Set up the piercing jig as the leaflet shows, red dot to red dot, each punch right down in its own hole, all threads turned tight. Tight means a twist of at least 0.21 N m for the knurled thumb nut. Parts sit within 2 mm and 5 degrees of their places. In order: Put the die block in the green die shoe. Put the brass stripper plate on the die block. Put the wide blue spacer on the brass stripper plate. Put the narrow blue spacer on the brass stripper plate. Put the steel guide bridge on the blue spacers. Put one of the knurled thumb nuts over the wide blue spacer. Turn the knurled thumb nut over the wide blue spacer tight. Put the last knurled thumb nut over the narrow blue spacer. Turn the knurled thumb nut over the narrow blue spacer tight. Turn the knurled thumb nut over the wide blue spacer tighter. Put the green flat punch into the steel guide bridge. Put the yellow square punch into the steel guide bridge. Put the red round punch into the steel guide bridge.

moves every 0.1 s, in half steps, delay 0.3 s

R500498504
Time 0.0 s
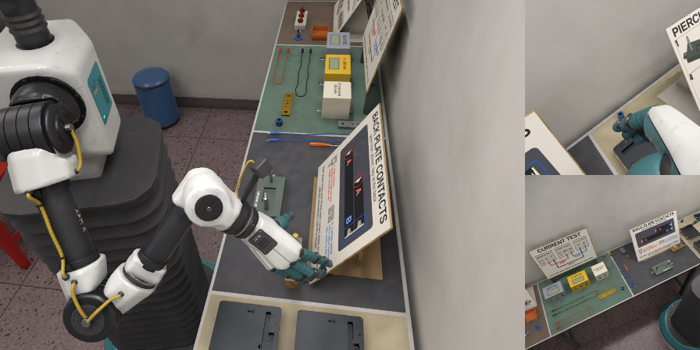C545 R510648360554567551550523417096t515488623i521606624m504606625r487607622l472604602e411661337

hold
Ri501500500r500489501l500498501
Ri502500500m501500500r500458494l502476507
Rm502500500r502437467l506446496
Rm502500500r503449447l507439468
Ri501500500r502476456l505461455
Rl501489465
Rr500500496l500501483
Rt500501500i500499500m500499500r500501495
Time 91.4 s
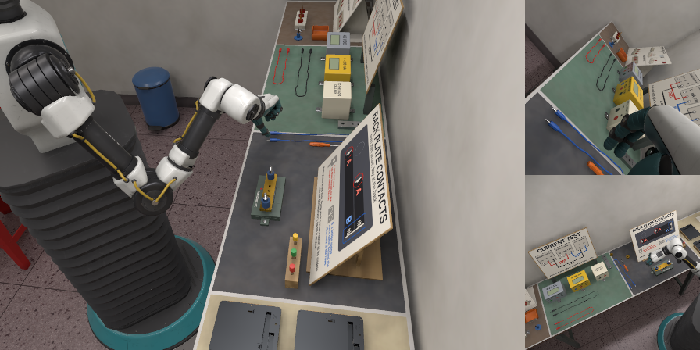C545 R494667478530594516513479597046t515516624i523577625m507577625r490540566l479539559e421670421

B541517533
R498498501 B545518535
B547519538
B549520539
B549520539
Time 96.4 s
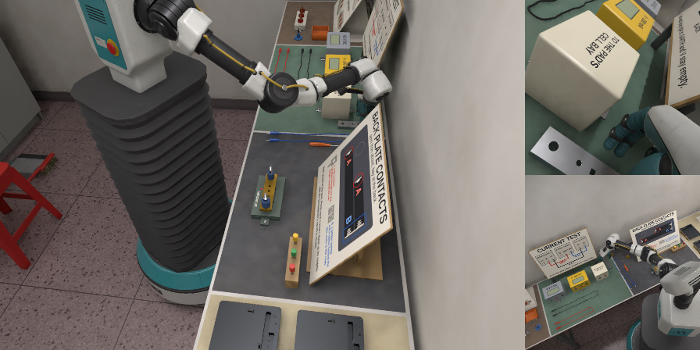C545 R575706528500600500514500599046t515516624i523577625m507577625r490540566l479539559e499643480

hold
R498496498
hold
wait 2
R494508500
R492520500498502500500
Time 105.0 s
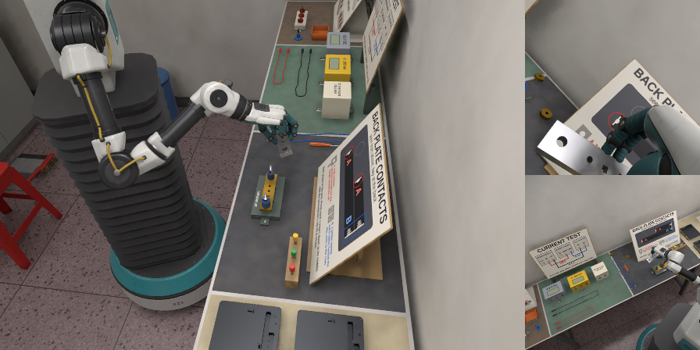C545 R502666459533594496594467509028t515525624i524568625m507568625r490543555l478542550e396664432

R468556451510522531500
R466560448511522532500
R468558451511522532500
R478548466508516522500
R490534485503508510500
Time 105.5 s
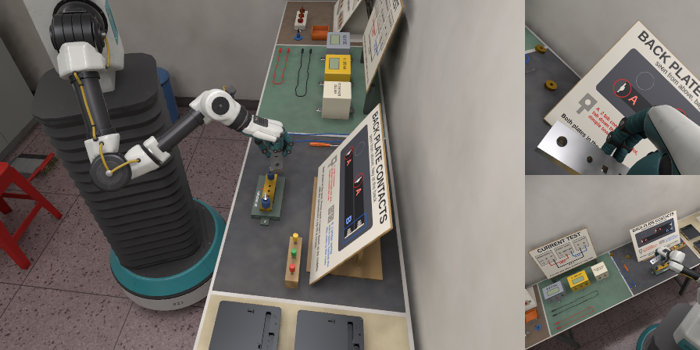C545 R496678449514599498599486494028t515525624i524568625m507568625r490543555l478542550e393655421

R496516498
hold
R500494503500500500500
hold
R500496503
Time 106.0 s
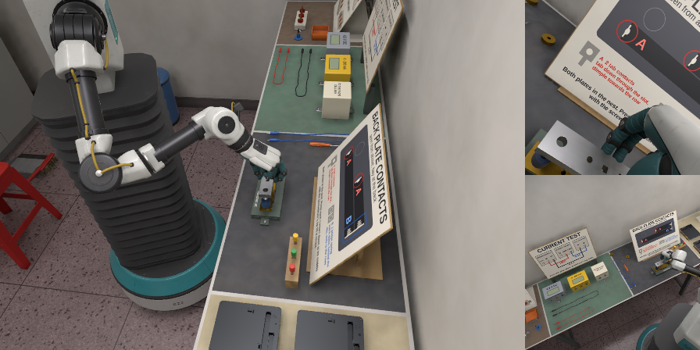C545 R491688443500600502599500484028t515525624i524568625m507568625r490543555l478542550e392653418

R499498506
R498500510
R499506508
R499514506
R498518501
R498520501
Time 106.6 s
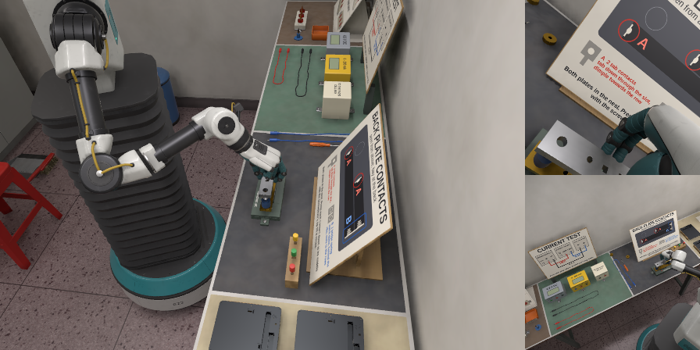C545 R491689444500600502599500484028t515525624i524568625m507568625r490543555l478542550e391656420

R498516501
R500514503
R500512503
R500508503
R498502501
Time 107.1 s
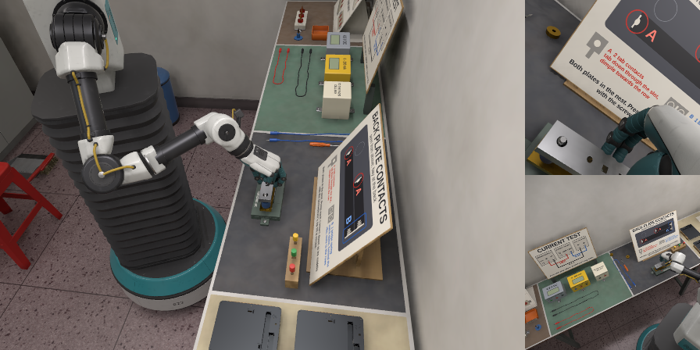C545 R491695444500600502599500484028t515525624i524568625m507568625r490543555l478542550e390659424

hold
hold
R500500503t501516496i499492498m500492498
Rt500499500i500499500m500499500
Rt500498500i500502500m500502500
Rt500496500i500504500m500504500
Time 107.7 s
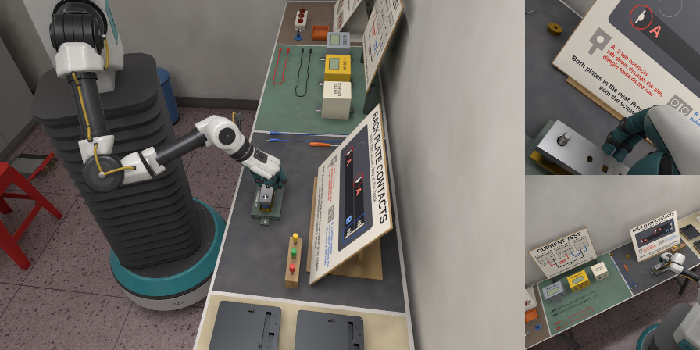C545 R491697444500600502599500484028t515525624i524568625m507568625r490543555l478542550e390660425

Rt500491500i500509500m500509500r500499502l500499501
Ri500509500m500509500r500496504l501498505
Rt500495500i500504500m499504500r500499505l501499504
Rt500499500r500499503l501498504
Rt500501500r500500506l500499504
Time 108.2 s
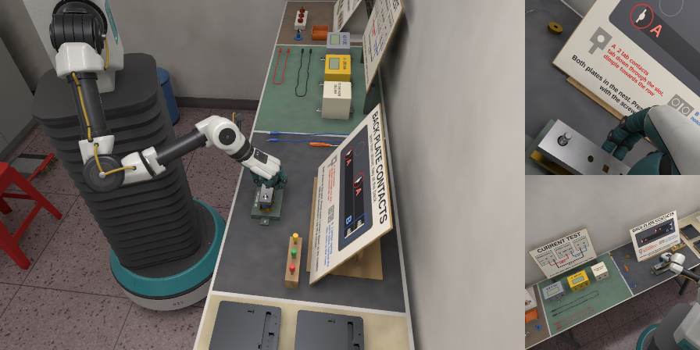C545 R491697444500600502599500484042t515518624i524575626m507575625r490543556l478541551e389660426

Rr500499505l500499504
Rr500499505
Rr500500502l501500502
hold
hold
